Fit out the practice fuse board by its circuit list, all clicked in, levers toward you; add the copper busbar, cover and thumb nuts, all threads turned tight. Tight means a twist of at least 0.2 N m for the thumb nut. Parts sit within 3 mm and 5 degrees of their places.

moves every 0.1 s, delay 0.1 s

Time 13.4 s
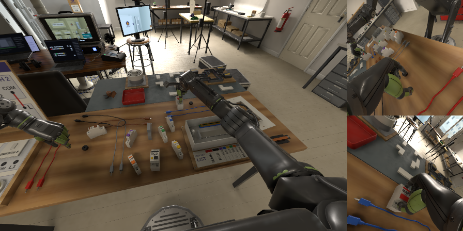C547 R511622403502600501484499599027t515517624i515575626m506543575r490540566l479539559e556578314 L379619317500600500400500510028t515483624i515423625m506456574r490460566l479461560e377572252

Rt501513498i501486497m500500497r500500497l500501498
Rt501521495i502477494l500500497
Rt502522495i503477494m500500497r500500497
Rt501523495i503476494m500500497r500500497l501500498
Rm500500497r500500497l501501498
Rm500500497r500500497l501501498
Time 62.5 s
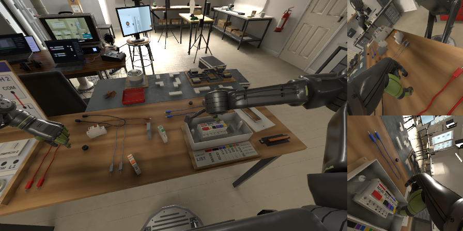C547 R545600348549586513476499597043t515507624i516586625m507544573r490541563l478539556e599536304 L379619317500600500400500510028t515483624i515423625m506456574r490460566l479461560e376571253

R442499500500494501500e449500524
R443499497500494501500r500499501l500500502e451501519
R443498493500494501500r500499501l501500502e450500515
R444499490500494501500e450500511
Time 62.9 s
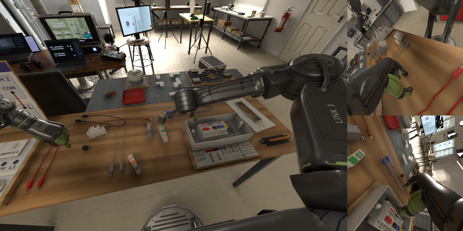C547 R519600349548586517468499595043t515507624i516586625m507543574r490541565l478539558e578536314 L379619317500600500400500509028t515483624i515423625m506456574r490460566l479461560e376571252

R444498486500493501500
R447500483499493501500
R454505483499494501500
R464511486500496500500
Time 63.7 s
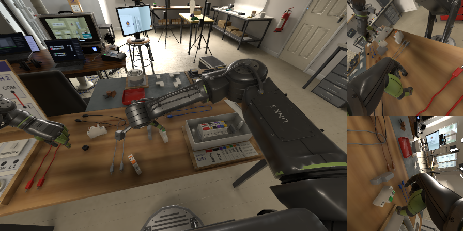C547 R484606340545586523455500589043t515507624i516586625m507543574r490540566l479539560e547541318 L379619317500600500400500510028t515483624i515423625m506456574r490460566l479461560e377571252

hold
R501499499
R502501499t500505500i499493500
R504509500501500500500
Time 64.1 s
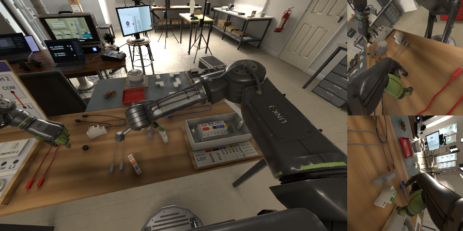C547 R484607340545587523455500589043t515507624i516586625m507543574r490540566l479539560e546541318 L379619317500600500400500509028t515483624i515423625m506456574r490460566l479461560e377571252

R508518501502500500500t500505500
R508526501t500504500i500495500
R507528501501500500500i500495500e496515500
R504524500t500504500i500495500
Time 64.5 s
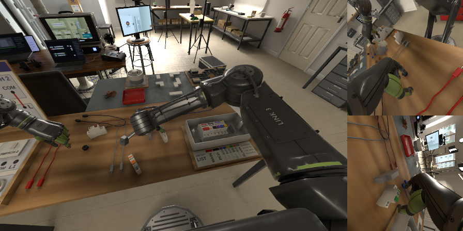C547 R486615341545586524455499589034t515512624i515579625m507543574r490540566l479539560e547546319 L379619317500600500400500509028t515483624i515423625m506456574r490460566l479461560e377571252

R502516499t500504500i500496500
R501507499t500504500i500501500
R501503499t500504500
Ri501497500
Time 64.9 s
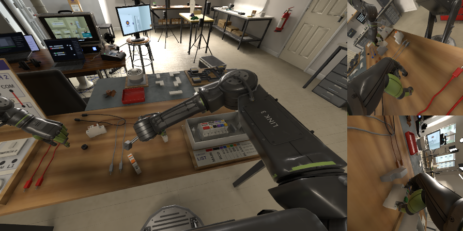C547 R487621341545586524455498589028t515516624i515575625m507543574r490540566l479539560e546548319 L379617317500600500400500510028t515483624i515423625m506456574r490460566l479461560e376571252

Rt501511499i502487499m500500498r500500498l500500498
Rt502519496i503479496m500500497r500500497l500500497
Rt502522495i502478495m500500497l501500497
Rt502524494i502477494m500500497r500500497l501501497
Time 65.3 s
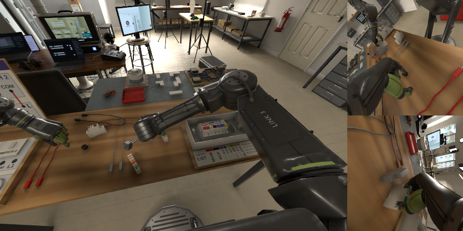C547 R486621341545586524455498589025t515518624i516573625m507543572r490540564l479539558e546548319 L379617317500600500400500510028t515483624i515423625m506456574r490460566l479461560e376571252

Rm500500497r500500497
Rm500500497l500500498
Rm500500497r500500497l500500498
R501496499
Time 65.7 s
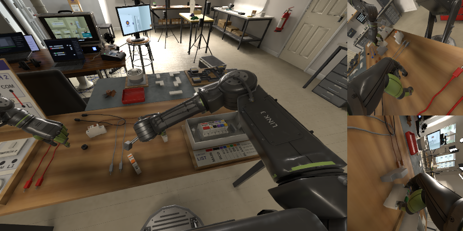C547 R486621341545586524455498589024t515519624i514573625m507543568r490540561l479540555e546548319 L379618317500600500400500510028t515483624i515423625m506456574r490460566l479461560e376571252

R501484499m500500497r500501497l500501498
R501469500
R502452500
R507443501500501499500m500501498r499501498l500501498e512466497
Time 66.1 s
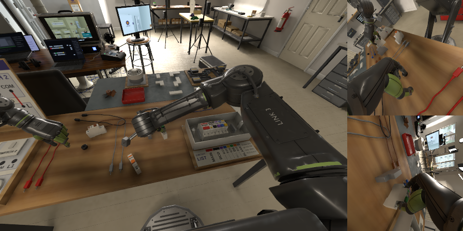C547 R486612341545586524455498589024t515519624i514573625m507543565r490541558l479541553e547545318 L379618317500600500400500510028t515483624i515423625m506456574r490460566l479461560e377571252

R523449508500502499500e524468496
R541461515500504500500e540478496
R555479520500506500500m500501499r500502499e550488495
R561492520500507500500e552494492
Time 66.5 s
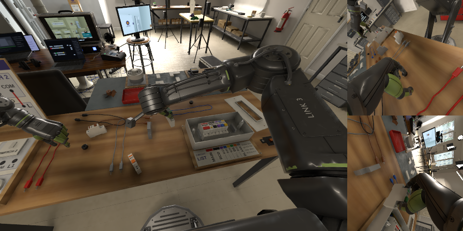C547 R496594345546586523458499591024t515519624i514573625m507544563r490542556l478541551e559533317 L379618317500600500400500509028t515483624i515423625m506456574r490460566l479461560e377571252

R564499515499507500500e553501489
R565499510499506500500e555501484
R566498505500506500500
R566498500500506500500
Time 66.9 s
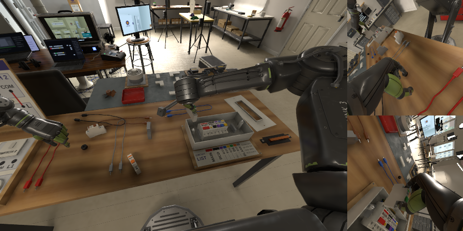C547 R525593352548586517467499594025t515519624i514573625m507545563r490543555l478541551e582532312 L379617317500600500400500510028t515483624i515423625m506456574r490460566l479461560e376571252

R566498495500506500500
R565499492500506500500e550506465
R560500490500506499500e545507464
R551500491500505499500e536509467
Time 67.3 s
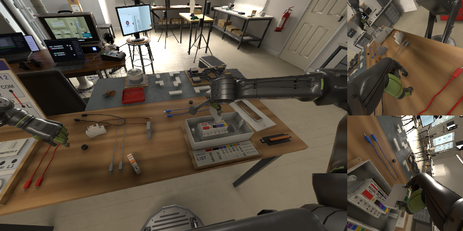C547 R553592349549586513476499597025t515519624i514573625m507545563r490543555l478541551e605534299 L379617317500600500400500509028t515483624i515423625m506456574r490460566l479461560e376571252

R537503492499503500500e525509474
R525504495499502500500e516507482
R512503497e507504492
Rt501523495
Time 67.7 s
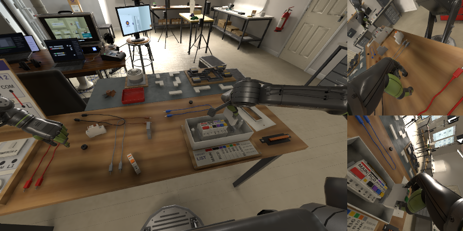C547 R567594347549587510480500598025t515519624i514573625m507545563r490543555l478541551e617538287 L379617317500600500400500510028t515483624i515423625m506456574r490460566l479461560e376571253

hold
R500499499
R501500499e499496502 Le501495502
R501507498501500500500e500498502
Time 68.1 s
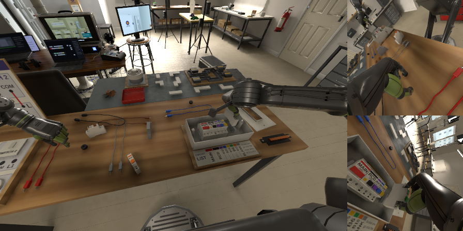C547 R568594347549586510480500598025t515519624i514573625m507545563r490543555l478541551e618538286 L379617317500600500400500510028t515483624i515423625m506456574r490460566l479461560e376571252

R500515498502499500500
R500525498
R500527499
R500526499
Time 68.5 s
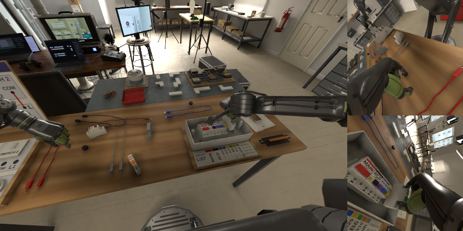C547 R567604347549586511479499598025t515519624i514573625m507545563r490543555l478541551e618541287 L379619317500600500400500510028t515483624i515423625m506456574r490460566l479461560e376571252

R499522499
R497518499
R496516498
R497514498t500523494e495501507
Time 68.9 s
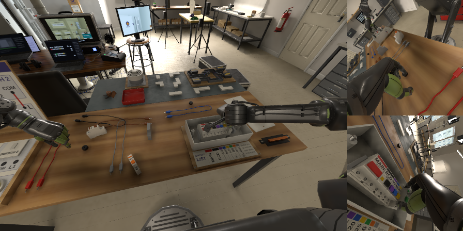C547 R566614347550586511479499598025t515519624i514573625m507545563r490543555l478541551e616545290 L379619317500600500400500510028t515483624i515423625m506456574r490460566l479461560e376571252

R498512498
R498509499500501501500
R498507498500502500500
R498507498500502500500
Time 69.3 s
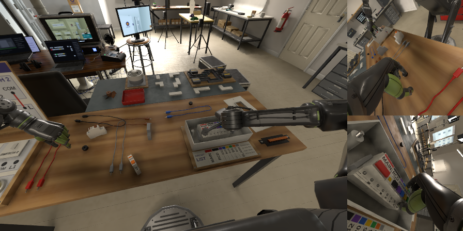C547 R566619347549586511481498598025t512519624i514573625m507545563r490543555l478541551e614547293 L379620317500600500400500509028t515483624i515423625m506456574r490460566l479461560e376571253

R499509499499502500500
R499511499498503501500t506522495i504476494
R499513498498502501500
R500513498498501501500
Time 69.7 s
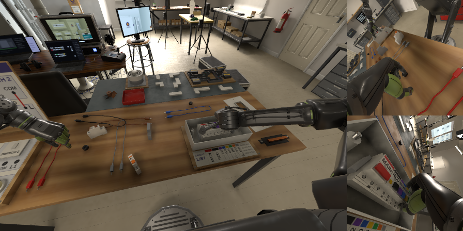C547 R566620348550586510485497599025t509518624i514572625m507545563r490543555l478541551e612548296 L379620318500600500400500510028t515483624i515423625m506456574r490460566l479461560e376571254

R500513497
hold
hold
R500504497496495501500
R501497497496492500500
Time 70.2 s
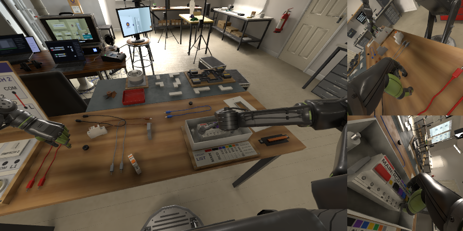C547 R566620348550586511486496599025t509518624i514572625m507545563r490543555l478541551e612548296 L379620318500600500400500510028t515483624i515423625m506456574r490460566l479461560e376571254

R500496498497494500500
Rt504524495i504478494
R498497498500499501500
hold
